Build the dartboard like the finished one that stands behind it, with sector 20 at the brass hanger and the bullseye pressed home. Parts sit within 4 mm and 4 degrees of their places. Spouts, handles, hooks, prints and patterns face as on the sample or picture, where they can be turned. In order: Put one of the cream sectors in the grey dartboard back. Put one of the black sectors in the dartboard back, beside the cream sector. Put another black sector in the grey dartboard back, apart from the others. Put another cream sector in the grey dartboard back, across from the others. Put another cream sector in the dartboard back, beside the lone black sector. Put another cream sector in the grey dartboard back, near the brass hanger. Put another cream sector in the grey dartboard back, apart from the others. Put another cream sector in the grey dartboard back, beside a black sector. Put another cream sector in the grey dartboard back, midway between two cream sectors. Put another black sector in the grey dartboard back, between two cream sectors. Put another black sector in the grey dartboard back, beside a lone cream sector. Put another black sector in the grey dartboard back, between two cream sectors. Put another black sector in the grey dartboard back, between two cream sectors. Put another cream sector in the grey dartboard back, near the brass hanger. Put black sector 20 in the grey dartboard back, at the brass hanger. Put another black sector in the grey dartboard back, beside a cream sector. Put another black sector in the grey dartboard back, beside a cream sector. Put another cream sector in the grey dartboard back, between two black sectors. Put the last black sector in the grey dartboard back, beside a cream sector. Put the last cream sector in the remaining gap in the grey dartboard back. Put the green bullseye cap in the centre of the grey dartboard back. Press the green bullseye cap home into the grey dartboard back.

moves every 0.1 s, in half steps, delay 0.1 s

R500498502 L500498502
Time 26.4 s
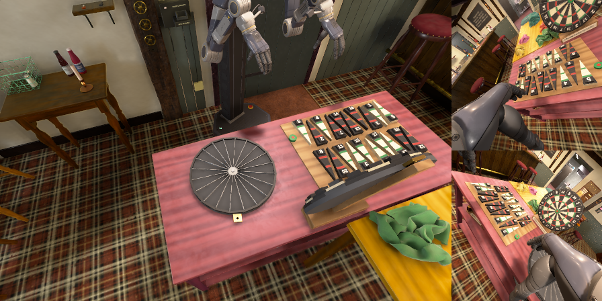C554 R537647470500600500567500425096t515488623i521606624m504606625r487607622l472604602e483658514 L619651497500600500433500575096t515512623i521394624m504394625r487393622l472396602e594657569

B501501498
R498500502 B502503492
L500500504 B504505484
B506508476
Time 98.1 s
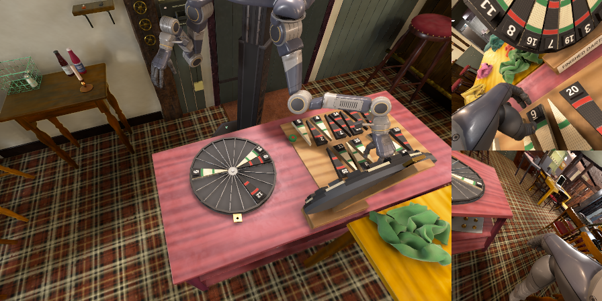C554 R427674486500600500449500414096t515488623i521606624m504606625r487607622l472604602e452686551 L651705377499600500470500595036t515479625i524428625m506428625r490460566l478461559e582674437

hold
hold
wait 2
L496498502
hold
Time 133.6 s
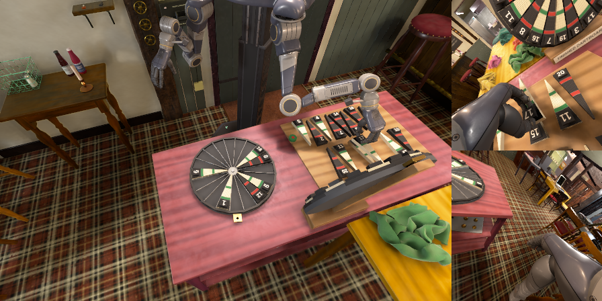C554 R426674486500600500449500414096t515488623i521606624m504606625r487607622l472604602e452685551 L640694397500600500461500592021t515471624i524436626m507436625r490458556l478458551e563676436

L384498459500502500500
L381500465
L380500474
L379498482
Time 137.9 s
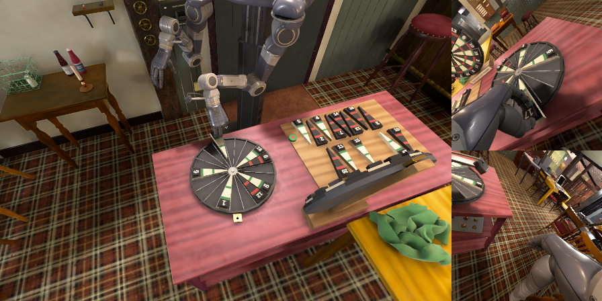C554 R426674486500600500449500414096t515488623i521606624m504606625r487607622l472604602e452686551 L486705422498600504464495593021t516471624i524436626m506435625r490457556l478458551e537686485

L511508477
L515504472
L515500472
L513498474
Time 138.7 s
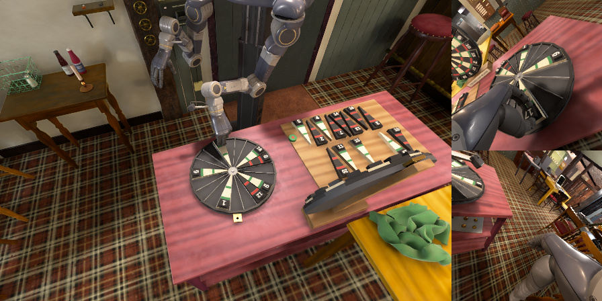C554 R426674486500600500449500414096t515488623i521606624m504606625r487607622l472604602e452686551 L490707412498600503463496593021t516471624i524436626m506435625r490457556l478458551e537686482

L500508504494500499500
L500508504494500497500
L500506504
L500504502498500500500
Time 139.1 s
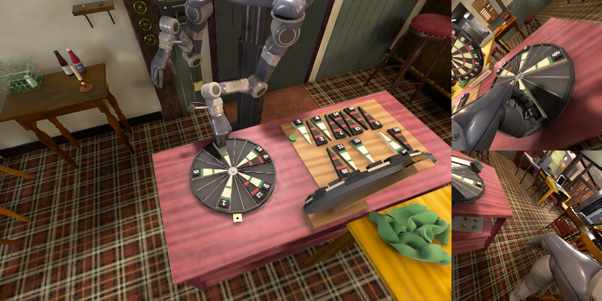C554 R426674486500600500449500414096t515488623i521606624m504606625r487607622l472604602e452686551 L490709412499600499464501593021t516471624i524436626m506435625r490457556l478458551e538687483

L502502502498500500500
hold
hold
Lt501484495i498510497m500507497
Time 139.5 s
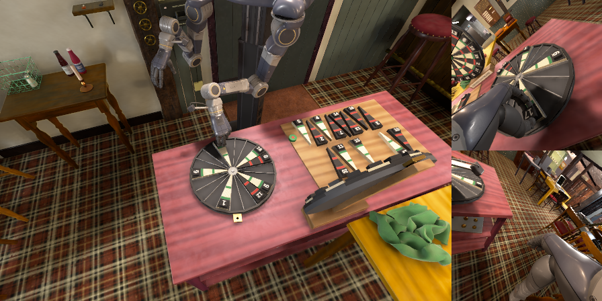C554 R426674486500600500449500414096t515488623i521606624m504606625r487607622l472604602e452686551 L490709412500600498464502593021t515471624i524436626m506435625r490457556l478458551e539687483

L502498500t500494499i499503499m500503499
L502496502t500501500i500499500m500499500
L502494502t500502500i500498500m500498500
L502492502t500503500i500497500m500496500
L502486500t500504500i500496500m500496500
L502478500t500505500i500494500m500495500r500501502l501502504
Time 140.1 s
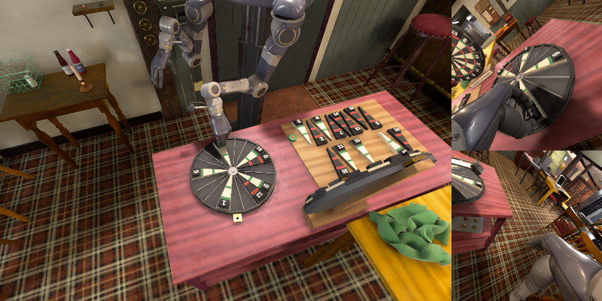C554 R426674486500600500449500414096t515488623i521606624m504606625r487607622l472604602e452686551 L490708412500600498464502593027t515474624i524433626m506432625r490457556l478458551e538687483

L502470500r500502506l500501503
L508462497502500500500r500501504l501502506
L515458494
L525462487r500502504l500500502
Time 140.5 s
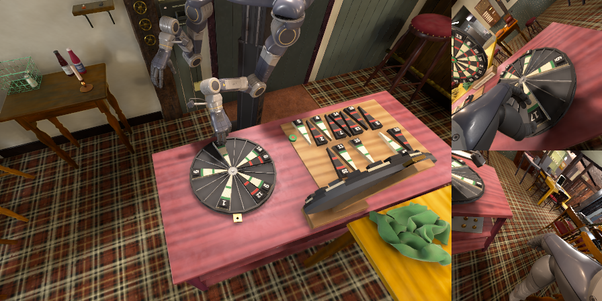C554 R426674486500600500449500414096t515488623i521606624m504606625r487607622l472604602e452686551 L491701411500600499464501593036t515478624i524427626m506428625r490459561l478460555e535685482

L538470477502500500500l500500502
L553480468e499500494
L564488460r500500502e507504493
L575494453500502500500l501500502e515506490
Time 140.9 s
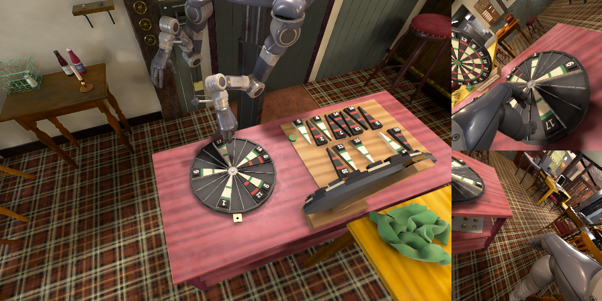C554 R426674486500600500449500414096t515488623i521606624m504606625r487607622l472604602e452686551 L500695405500600500464500593036t515479624i524427626m506428625r490461564l478461558e535685480

L587498448r500499501
L591500447r500499501
L591500449
L591498451
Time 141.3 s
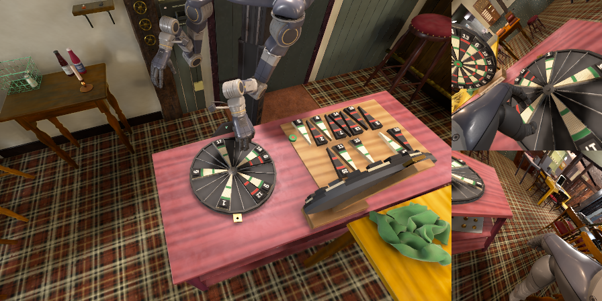C554 R426674486500600500449500414096t515488623i521606624m504606625r487607622l472604602e452686551 L516695395500600500465500593036t515479624i524427626m506428625r490460566l479461559e538686478

L593498451498502500500
L593500455
L594500459
L596498463
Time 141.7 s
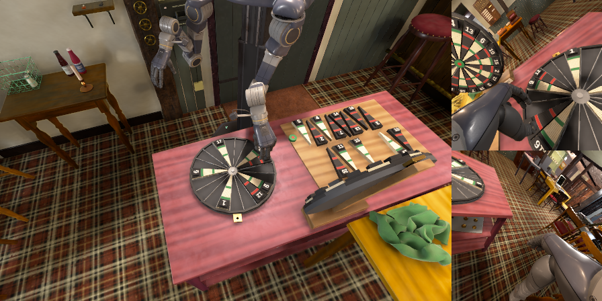C554 R426674486500600500449500414096t515488623i521606624m504606625r487607622l472604602e452686551 L539695383500600500465500594036t515479624i524427626m506428625r490460566l479461560e539686471

L599498466500502500500
L599500470e493490460
L600500476e495490460
L601500486e505492459
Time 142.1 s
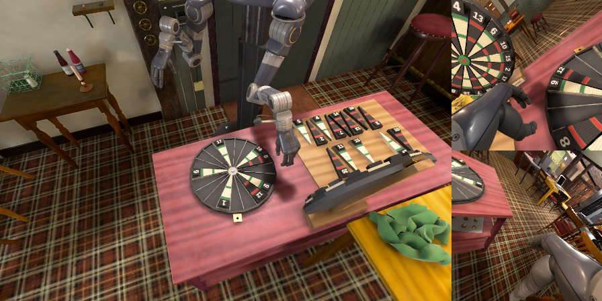C554 R426674486500600500449500414096t515488623i521606624m504606625r487607622l472604602e452686551 L560695375499600500466499594036t515479624i524427626m506428625r490460566l479461560e537684462

L604500496498502498500e512492460
L603498504e518492462
L602498514500502500500
L600500527
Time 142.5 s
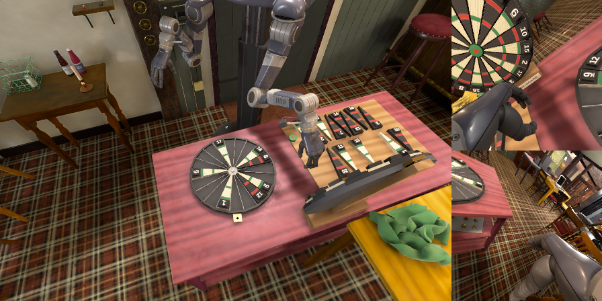C554 R426674486500600500449500414096t515488623i521606624m504606625r487607622l472604602e452686551 L583695374500600500468500595036t515479624i524427626m506428625r490460566l479461560e541682453

L597500535
L594500545
L589500552500502498500
L585502559
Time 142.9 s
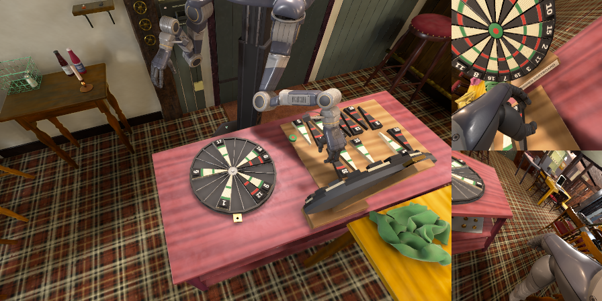C554 R426674486500600500449500414096t515488623i521606624m504606625r487607622l472604602e452686551 L602695380499600500468500595036t515479624i524427626m506428625r490460566l479461560e546682448

L582506563500502500500
L571514558e531498486
L560522551e525500493
L547528543e521502504
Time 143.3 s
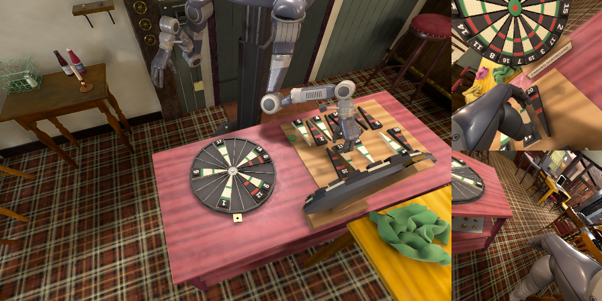C554 R426674486500600500449500414096t515488623i521606624m504606625r487607622l472604602e451686551 L622697394500600500470500595036t515479624i524427626m506428625r490460566l479461560e556682445

L536528534500500500500
L523524522
L514520515
L507512507
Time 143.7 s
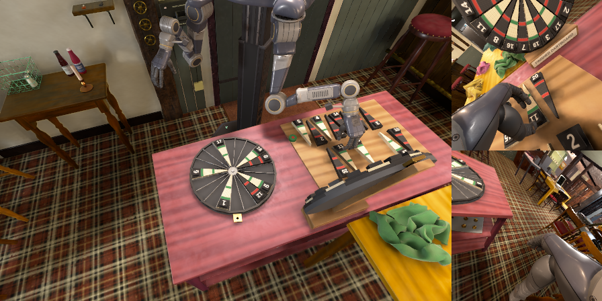C554 R426674486500600500449500414096t515488623i521606624m504606625r487607622l472604602e452686551 L629703401499600500470500595036t515479624i524427626m506428625r490460566l479461560e558682446

L502502504
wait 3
L500500502
hold
L500506502
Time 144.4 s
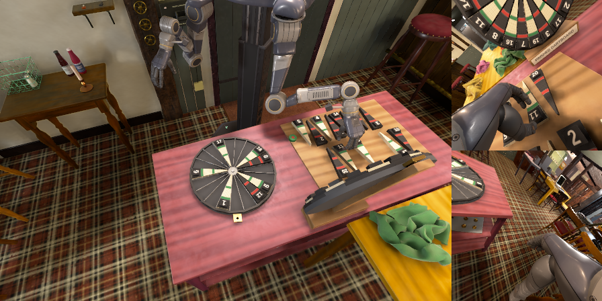C554 R426674486500600500449500414096t515488623i521606624m504606625r487607622l472604602e452685551 L630704401500600500470500595036t515479624i524427626m506428625r490460566l479461560e558682447

L500512502
L498516502
L498520502
L500518502
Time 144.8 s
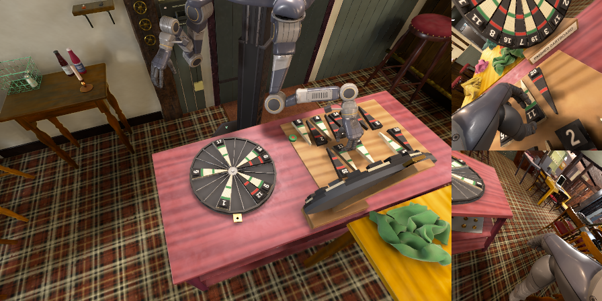C554 R426674486500600500449500414096t515488623i521606624m504606625r487607622l472604602e452685551 L630707401500600500470500595036t515479624i524427626m506428625r490460566l479461560e558683448

L500512502
L500506502
L500502502
hold
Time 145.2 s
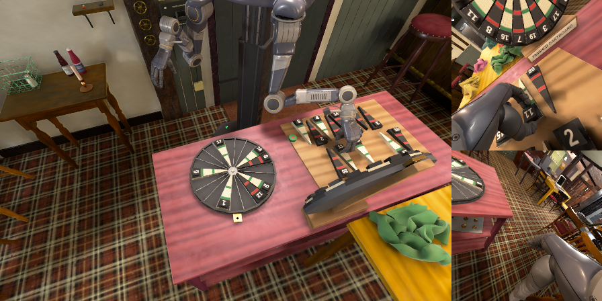C554 R426674486500600500449500414096t515488623i521606624m504606625r487607622l472604602e452685551 L630710401500600500470500595036t515479624i524427626m506428625r490460566l479461560e557684450

hold
hold
hold
L498500502
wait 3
L500498502t500495500i500506500m500505500
hold
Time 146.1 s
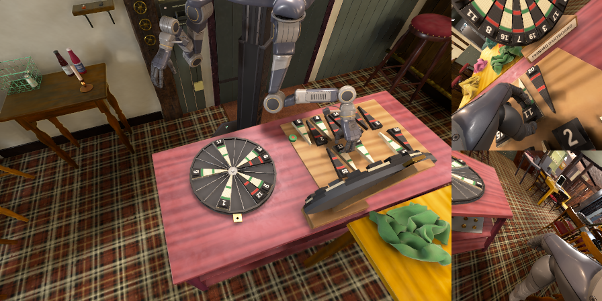C554 R426674486500600500449500414096t515488623i521606624m504606625r487607622l472604602e452686551 L629710401500600500470500595036t515479624i524427626m506428625r490460566l479461560e557684450

Li500506500m500505500
Lt500496500i500507500m500505500
Lt500496500i500506500m500505500
Lt500501500i500507499m500505500
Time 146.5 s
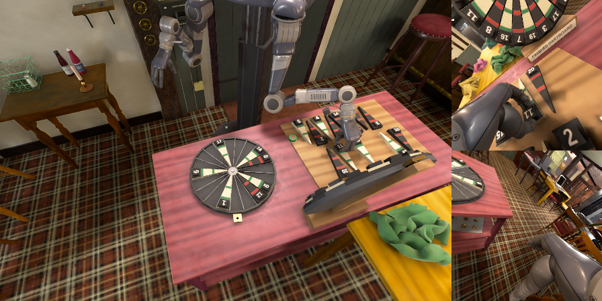C554 R426674486500600500449500414096t515488623i521606624m504606625r487607622l472604602e452685551 L629710401500600500470500595024t515474624i524435626m506434626r490460566l479461560e557684450

Lt500496499i500504499m500502499
Lt501486496i499507497m500505497r500500498l500500498
Lt502476493i498509497m499507496r500500497
Lt503475492i498511496m499509496l501500497
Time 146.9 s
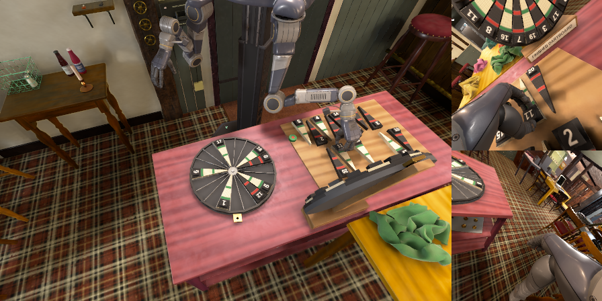C554 R426674486500600500449500414096t515488623i521606624m504606625r487607622l472604602e452686551 L629710401500600500470500595022t515474624i524438626m507436625r490460566l479460559e557684450

L500496502r500500497
L500490502i498512496m500510496r500500497l501499498
L500482502l500500498
L500474502r500500497l500500498
